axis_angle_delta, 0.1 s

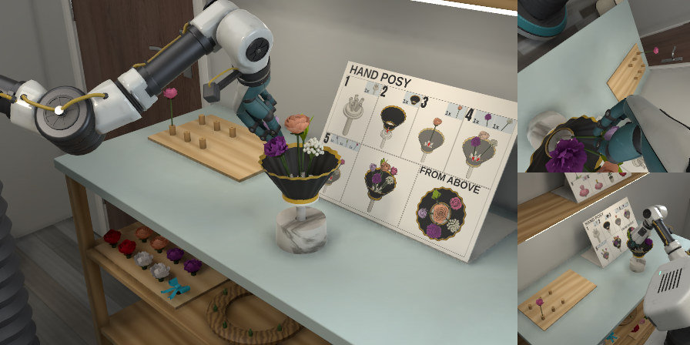R 468 -620 214, 42 -36 -83, 14 93 -34, 3, tips 15 36 124, 24 50 124, 6 58 125, -10 40 63, -21 39 57. Base. Camera -349 -1436 702, 62 65 -44, 71 -70 -5

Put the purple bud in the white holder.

position: 0.0 -0.7 -0.9; rotation: 0.91 -0.41 0.11 1.1; gripper: 0.0; thumb: -0.1 0.1 0.0; index: 0.0 0.0 0.0; middle: 0.1 -0.3 -0.1; ring: 0.0 0.0 0.1; little: 0.0 0.0 0.0
base: 0.0 0.0 0.0
